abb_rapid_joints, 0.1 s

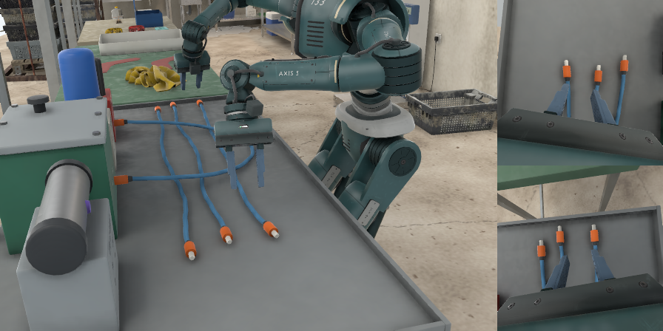R joints 107 63 -121 115 -109 90 -45, 416 -379 92, 6 -43 -90, -99 -15 0, 42. L joints 69 76 -76 109 60 -97 115, 413 467 93, 5 43 -90, 99 -14 -1, 42. Torso joints 380. Base. Camera 609 1395 518, -20 -90 -38, -97 23 -4
T_ROB_R: MoveAbsJ [106.8,62.5,-121.1,114.8,-108.6,90.0,-45.4], vmax, fine, tool0;
T_ROB_R: g_MoveTo 42.1;
T_ROB_L: MoveAbsJ [68.6,75.7,-75.5,109.2,60.1,-96.9,114.7], vmax, fine, tool0;
T_ROB_L: g_MoveTo 42.1;
Set_torso [380.4];
Set_base [0.0,0.0,0.0];

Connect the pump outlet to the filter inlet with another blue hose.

T_ROB_R: MoveAbsJ [106.7,67.0,-122.5,116.0,-109.4,90.7,-42.5], vmax, fine, tool0;
T_ROB_L: MoveAbsJ [66.8,79.2,-76.1,109.5,60.8,-95.8,118.3], vmax, fine, tool0;
Set_base [-0.1,0.0,0.0];
